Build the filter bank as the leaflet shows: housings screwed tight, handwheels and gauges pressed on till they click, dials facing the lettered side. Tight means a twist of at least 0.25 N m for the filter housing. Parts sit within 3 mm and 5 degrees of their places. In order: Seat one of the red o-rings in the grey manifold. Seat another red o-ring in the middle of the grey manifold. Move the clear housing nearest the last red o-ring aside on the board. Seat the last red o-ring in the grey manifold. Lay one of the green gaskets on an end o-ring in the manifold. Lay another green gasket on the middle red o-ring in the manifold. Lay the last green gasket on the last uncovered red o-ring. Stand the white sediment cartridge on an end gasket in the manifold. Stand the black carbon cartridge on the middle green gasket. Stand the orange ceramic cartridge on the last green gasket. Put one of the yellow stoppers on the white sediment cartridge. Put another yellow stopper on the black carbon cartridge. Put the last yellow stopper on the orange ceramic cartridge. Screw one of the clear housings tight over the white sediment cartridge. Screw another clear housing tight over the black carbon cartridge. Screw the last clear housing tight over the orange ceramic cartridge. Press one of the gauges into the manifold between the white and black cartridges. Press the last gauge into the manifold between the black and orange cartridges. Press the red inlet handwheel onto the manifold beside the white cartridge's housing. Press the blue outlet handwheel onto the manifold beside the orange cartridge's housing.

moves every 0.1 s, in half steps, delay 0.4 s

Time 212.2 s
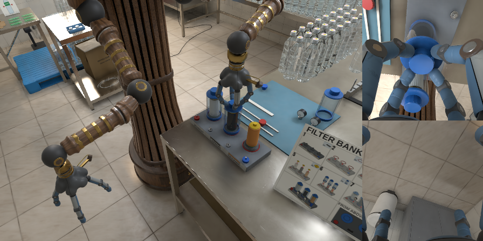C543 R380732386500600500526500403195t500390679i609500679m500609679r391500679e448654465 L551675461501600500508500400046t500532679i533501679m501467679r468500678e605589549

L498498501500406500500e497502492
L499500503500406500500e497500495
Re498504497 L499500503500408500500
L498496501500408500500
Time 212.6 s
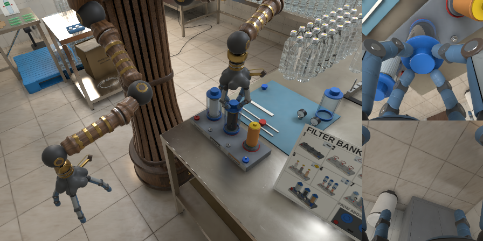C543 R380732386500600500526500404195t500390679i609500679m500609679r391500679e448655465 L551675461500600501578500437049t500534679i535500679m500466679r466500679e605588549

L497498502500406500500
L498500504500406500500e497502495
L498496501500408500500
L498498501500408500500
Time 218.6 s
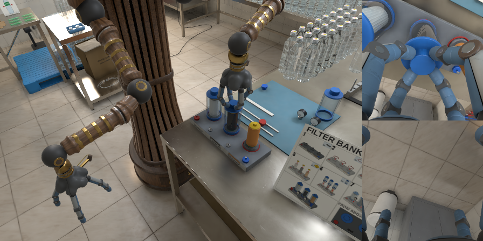C543 R380732386500600500526500404195t500390679i609500679m500609679r391500679e448654465 L551676461500600501599500513037t500529677i529500678m499472678r472501677e605588549

L497496502500594500500
L497496502498594501500e499498498
L498496504498592501500
L497496502500592500500i487499494r511497495
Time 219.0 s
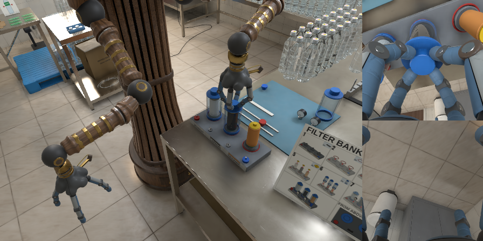C543 R380732386500600500526500404195t500390679i609500679m500609679r391500679e448654465 L551676461500600501583500444037t500529677i529500678m499472678r472501677e605589549

L498496501500590500500e498506494
L497496502500584500500
L497496502500568500500e498500497
L497496502498536501500
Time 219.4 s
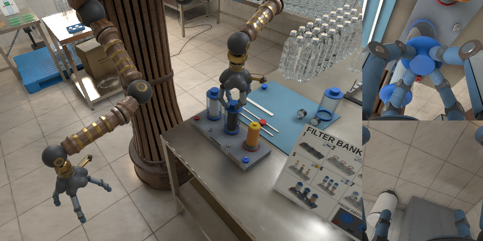C543 R380732386500600500526500404195t500390679i609500679m500609679r391500679e448655465 L551676461500600500526500403037t500529677i529500678m499472678r473501677e605588549

hold
L498496501500500500500
hold
Lt500496498i491500496m501508496r507499497
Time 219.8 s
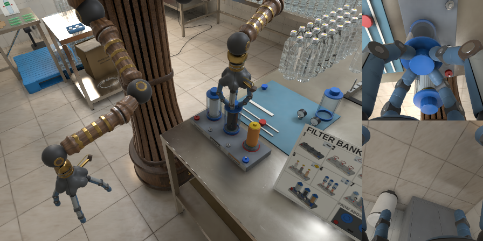C543 R380732386500600500526500404195t500390679i609500679m500609679r391500679e448655465 L551676461501600500465501406037t500528677i529500678m499472678r473500677e605589549

Lt500499499i498500499m500502499r502500499
L498496501500498500500t500501500i501500500m500499500r499500500
Lt500501500i501500500m500499500r499500500
L497498502500490500500t500502500i502500500m500498500r498500500
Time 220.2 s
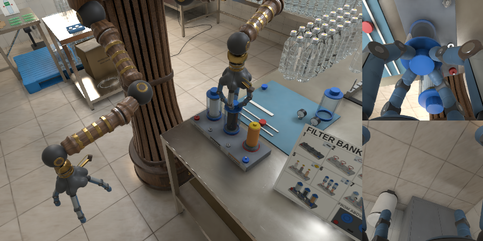C543 R380732386500600500526500404195t500390679i609500679m500609679r391500679e448655465 L551676461500600500461500408037t500528677i529500678m500472678r473500677e605589549

L497498502500464500500t500502500
L499498503500438500500e498500497
L499498503499420498500
L499498503499412498500i502500500m500498500r498500500
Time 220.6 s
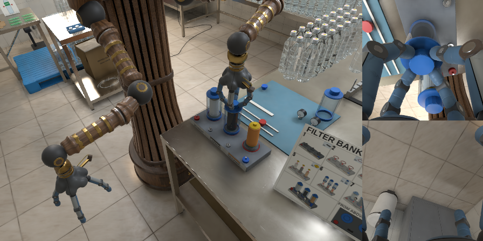C543 R380732386500600500526500404195t500390679i609500679m500609679r391500679e448655465 L551676461500600500462500407041t500530677i531500679m500469678r471500678e605589549

L498498501500408500500t500502501r497500501e498502494
L498500501500408500500m500497500r497500501
L497498502500410500500t500502501i501500500r497500501e497500492
L497500502500408500500t500502501
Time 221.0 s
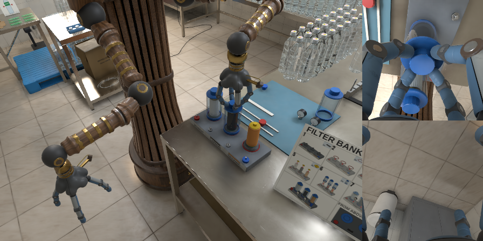C543 R380732386500600500526500404195t500390679i609500679m500609679r391500679e449656465 L551676461501600500512500401044t500531677i532500679m500468678r470500677e605588549

L498498501500408500500e498496497
L499498503500410500500
L499496503500410500500e498496497
L499498503500408500500
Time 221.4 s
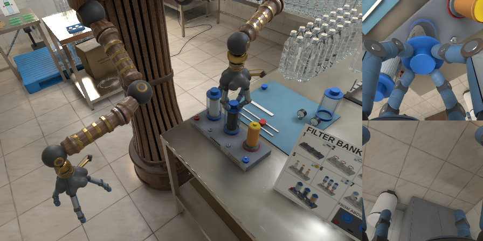C543 R380732386500600500526500404195t500390679i609500679m500609679r391500679e448655465 L551676461500600501573500432048t500533678i534500679m500466678r467500678e605588549

L499500503500408500500
L498500501500408500500e496504490
L497498502500408500500
L497498502500410500500e497494495
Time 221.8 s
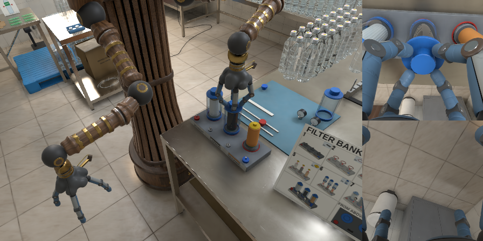C543 R380732386500600500526500404195t500390679i609500679m500609679r391500679e449656465 L551676461500600500600500496050t500535679i534500679m500465678r466500679e605587549

L499500503500410500500
L498496501500408500500e498496497
L498496501500408500500
L499498503500410500500e497502492
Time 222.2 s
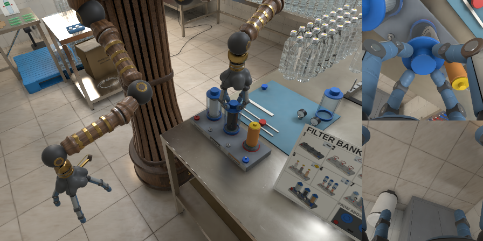C543 R380732386500600500526500404195t500390679i609500679m500609679r391500679e448655465 L551676461500600500578500562050t500535679i534500679m500465678r466500679e605587549

L499498503500410500500e497500492
L499500503500416500500
L497500502500430500500e498498497
L498498501498460501500
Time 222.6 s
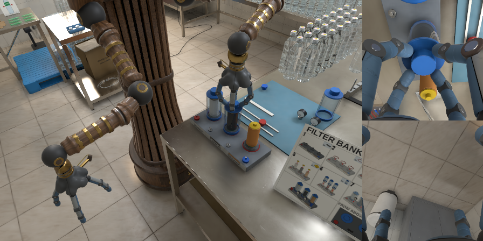C543 R380732386500600500526500404195t500390679i609500679m500609679r391500679e449656465 L551676461500600500519500598050t500535679i534500679m500465678r466500679e604585549

hold
L498498501500498500500
hold
hold
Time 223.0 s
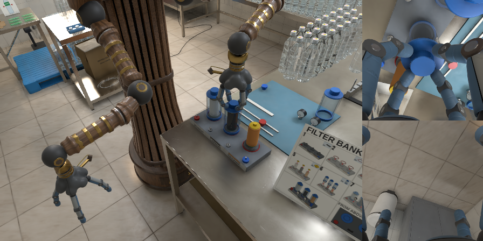C543 R380732386500600500526500404195t500390679i609500679m500609679r391500679e448655465 L551676461500600500462500593050t500535679i534500679m500465678r466500679e604584549

L498498504500502500500t500497500i497500500m500502500r502500500
Lt500491500i492500500m500507500r508500500
L498498501500502500500t500489500i489500500m500511500r511500500
L498498501500506500500t500494500i495500500r505500500
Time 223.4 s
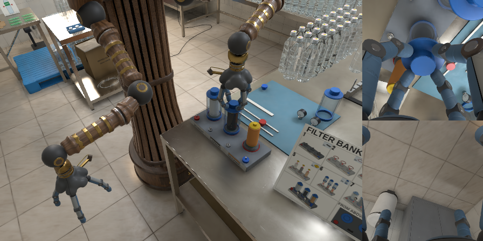C543 R380732386500600500526500404195t500390679i609500679m500609679r391500679e449656465 L551676461500600500460500592050t500535679i534500679m500465678r466500679e604584549

L498498501500528500500t500498499m500501499r502500499
L498500501500552500500t500493496i492500495m501508495r510499495e500508496
L498500501500572500500t500488493i484501491m501515491r517499491
L498498501500586500500t500484492i480501489m501520490r522499489e498508494
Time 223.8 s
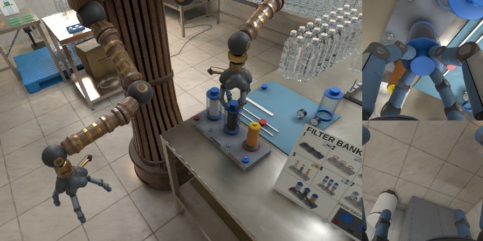C543 R380732386500600500526500404195t500390679i609500679m500609679r391500679e448656465 L551676461499600500462500592038t500528680i528500680m500470680r470500680e604584549

L498498501500592500500
L498496501498594501500e497504495
L497496499498582501500t500486493
L496496500500568500500
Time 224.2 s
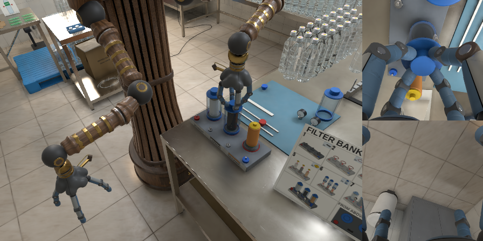C543 R380732386500600500526500404195t500390679i609500679m500609679r391500679e448655465 L551676461499600500505500600036t500527679i527500678m499471678r471500679e605585549

L496496500500560500500e498504494
L496496500500558500500
L496496500499558498500
L496496500498558501500e497508492
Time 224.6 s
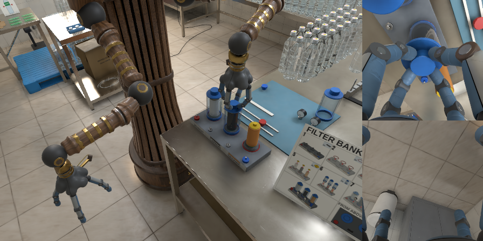C543 R380732386500600500526500404195t500390679i609500679m500609679r391500679e449656465 L551676461499600501565500576036t500527679i527500678m500471678r472500679e605586549

L496496500498558501500
L496496500500558500500
L496496500500558500500e495504489
L494496502500560500500
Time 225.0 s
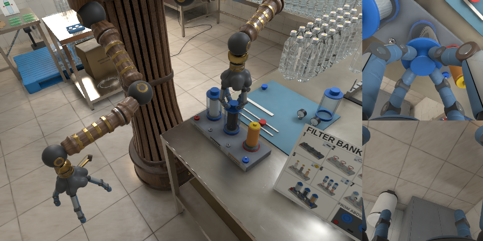C543 R381732386500600500526500404195t500390679i609500679m500609679r391500679e449656465 L551676461500600501592500540036t500527679i527500678m500472678r472500679e605587549

L494496502500560500500m499518491
L494496502500558500500e498502497
L494496502498558501500
L494496502500560500500
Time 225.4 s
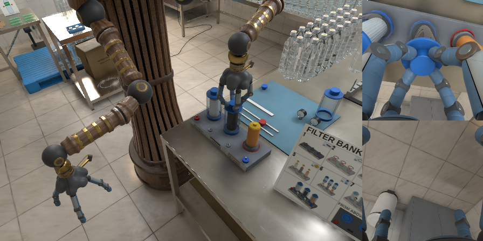C543 R381732386500600500526500404195t500390679i609500679m500609679r391500679e448655465 L552677461500600501600500496036t500527679i527500678m500472678r472500679e605588549

L494496502500560500500e496502490
L493496500501560502500i482503491m503518491r521496489
L493496500501560502500i483505491m506518491r521494489
L492496503500560500500i483509491m509518491r521490490e496500493
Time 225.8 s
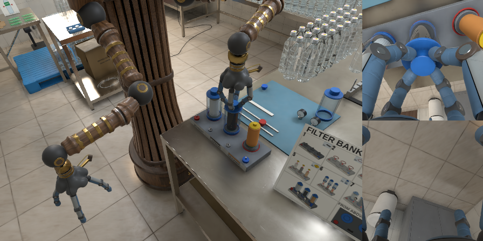C543 R381732386500600500526500404195t500390679i609500679m500609679r391500679e449656465 L552677461501600501585500448036t500527679i526498678m497472678r471502679e605588549

L492496503500548500500i483512491m511518491r520487490
L497498502500492500500i483515492m513518492r520485490
Lt499485493i483518491m515517492r518482491
hold
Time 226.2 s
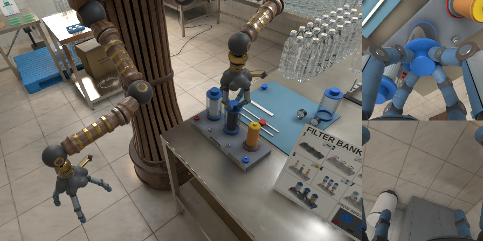C543 R381732386500600500526500404195t500390679i609500679m500609679r391500679e448655465 L552677461500600501560500420035t500527679i526493678m492472678r472508678e605589549

Li480516490m512518491r517484491
hold
Lt499488494i483510492m507515493r514491493
Lt500495498i494504498m504506498r505496498
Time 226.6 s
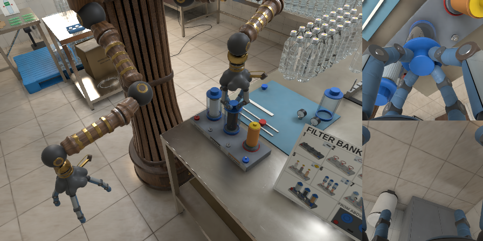C543 R380732386500600500526500403195t500390679i609500679m500609679r391500679e449656465 L551677461501600501559500419036t500527679i528494679m495472678r474505678e605588549

Lt500501500i501500500m500499500r499500500
L500498504500502500500t500501500r499500500
L500496504t500502500i502501500m501498500r499499500
L499480503t500502500i502501500m501498500r499499500
L502460503t500506499i505501500m502495500r496498499
L524450508500494500500t500506499i506503500m503494500r493497499
L554454513500484500500i505504500m503496500r494497500e510476531
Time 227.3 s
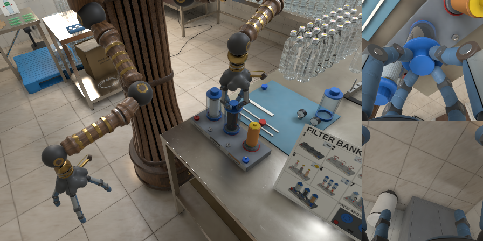C543 R380732386500600500526500404195t500390679i609500679m500609679r391500679e449656465 L551676461501600501559500419039t500529680i529493679m494470678r471505679e605588549

L586472516500466500500i503504500m503498500r497497501e517482549
L613494521500448500500i501503500e519496556
L627506524500442500500e519508556
L629508525500444500500e517512553
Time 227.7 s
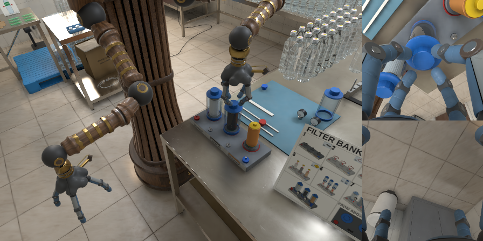C543 R380732386500600500526500404195t500390679i609500679m500609679r391500679e449656465 L554670462501600501560500420049t500534679i533495679m497466678r468503678e605585551

L628508526500444500500e512510542
L627508524499444498500e509506537
L627506524499446498500e508510531
L627506524501446497500e505510518
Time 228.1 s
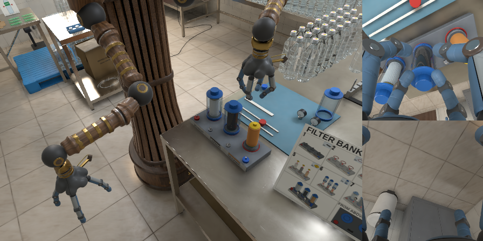C543 R380732386500600500526500404195t500390679i609500679m500609679r391500679e449656465 L577667466500600501584500445052t500536679i536499679m499464678r464501679e610583564

L627508524501446497500e503512512
L627508524501446497500e502516503
L627506524499446498500e501514494
L625504522498446497500e500514488
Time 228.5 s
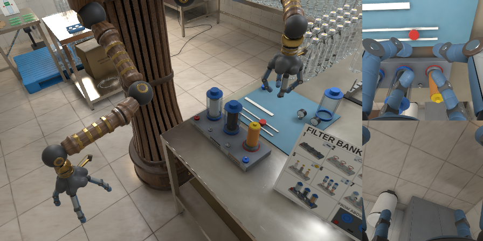C543 R380732386500600500526500404195t500390679i609500679m500609679r391500679e449656465 L606669471499600500599501485052t500536679i536500679m499464678r464500679e612585575

L625504522500446496500e498520478
L624506523501446497500e495522463
L617508520501444497500e490520454
L606508518500444496500e491524444
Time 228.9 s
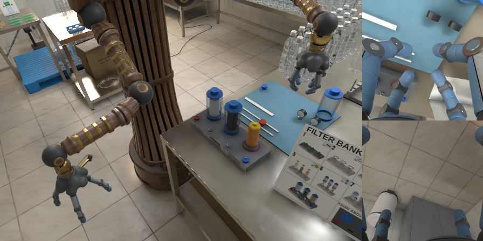C543 R381732386500600500526500404195t500390679i609500679m500609679r391500679e449656465 L635671477498600500596501527052t500536679i536500679m499464678r464500679e613587578

L574514512500464496500e489522450
L540522508e491526460
L514516503e495520473
L500502500501500497500
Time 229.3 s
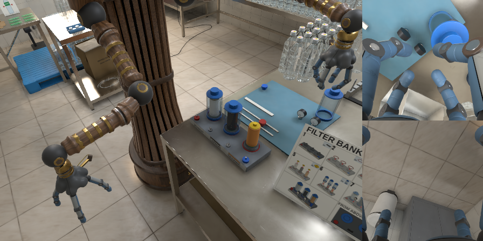C543 R381732386500600500526500404195t500390679i609500679m500609679r391500679e449656465 L663673482498600500577501564052t500536679i536500679m499464678r464500679e612591573

hold
hold
hold
hold
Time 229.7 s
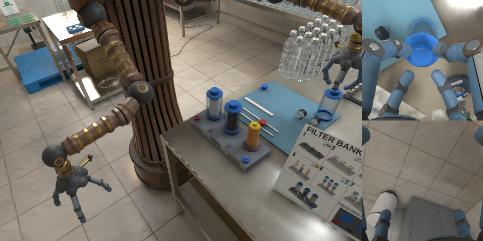C543 R381732386500600500526500404195t500390679i609500679m500609679r391500679e449656465 L675677484499600500565501576053t500536679i536500679m499464678r464500679e611595567

hold
L494496499
hold
hold
hold
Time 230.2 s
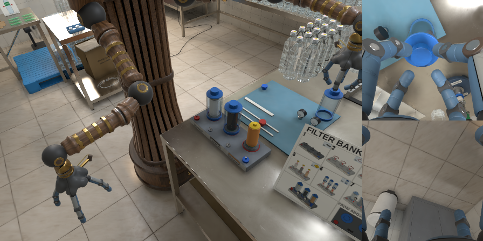C543 R381732386500600500526500404195t500390679i609500679m500609679r391500679e449656465 L675677484500600500565500576053t500536679i536500679m499464678r464500679e611595567

L494502502499498498500
L492510503
L494516502499498498500
L496522500
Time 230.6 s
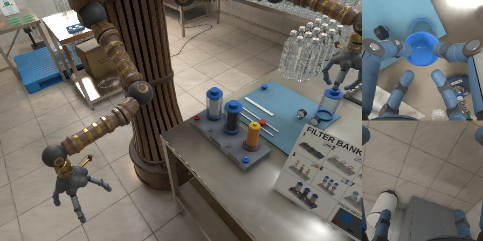C543 R381732386500600500526500404195t500390679i609500679m500609679r391500679e449656465 L675677483500600500565500576053t500536679i536500679m499464678r464500679e611595566

L497524502
L497520502
L496510500
hold
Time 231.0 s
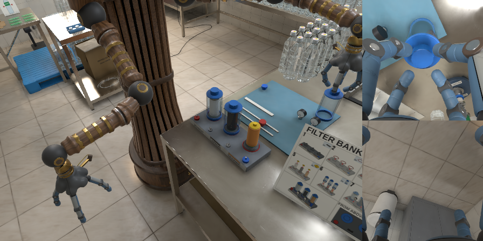C543 R381732386500600500526500404195t500390679i609500679m500609679r391500679e449656465 L675680483501600500564500577053t500536679i536500679m499464678r464500679e611596567

hold
hold
hold
hold
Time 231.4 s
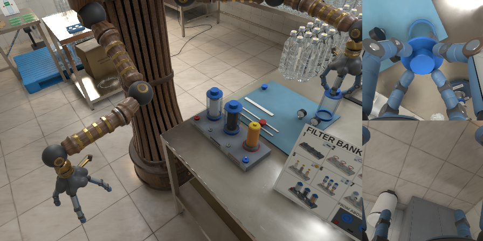C543 R381732386500600500526500404195t500390679i609500679m500609679r391500679e449656465 L675685483501600500564500577053t500536679i536500679m499464678r464500679e611599567

Lt500495500i495500500m501505500r505500500
Lt500489500i489500500m501510500r511500500
Lt500489500i488500500m500511500r511500500
Lt500498499i495500498m500504498r505500498
Lt500492495i487500493m500514493r514500492
Lt500484490i477500486m500524486r525500485
Lt500481490i473500484m500527485r528499484
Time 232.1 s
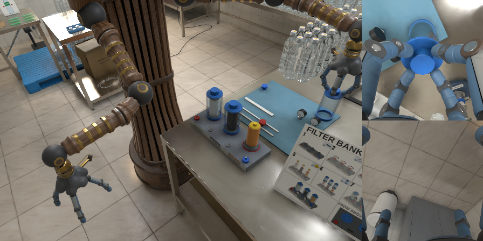C543 R381732386500600500526500404195t500390679i609500679m500609679r391500679e449656465 L675684483501600500564500577044t500531679i532500679m500468679r469500679e611599567

hold
L495482503t500483491
L494460502
L483436496e498468489
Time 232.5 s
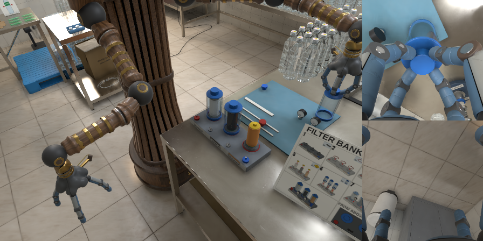C543 R381732386500600500526500404195t500390679i609500679m500609679r391500679e449656465 L675685483501600500564500577036t500528678i528500678m500472678r472501678e611599567

L464414488e498456494
L447414479500488500500e497454495
L439434475500468500500e495462492
L436452474499448503500e494470487
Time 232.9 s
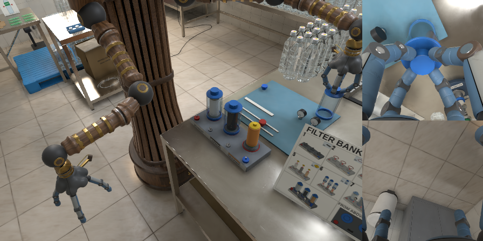C543 R381732386500600500526500404195t500390679i609500679m500609679r391500679e449656465 L674681483501600500564500577036t500527678i527500678m500472678r472501678e611597568

L439466475499434503500
L441470474498428501500e494476483
L427470468500428500500e489466476
L415466464501428502500e485460472
